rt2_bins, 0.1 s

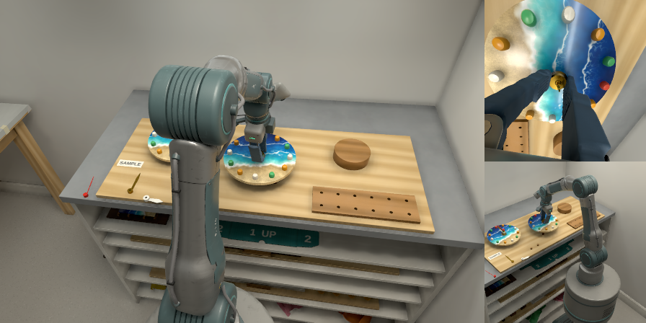R 542 -31 83, 16 -2 -99, 98 -8 16, 25. Base. Camera -201 -171 789, 68 19 -71, 21 -98 -5

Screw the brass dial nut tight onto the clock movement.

0 128 128 128 128 128 121 213 128 128 128
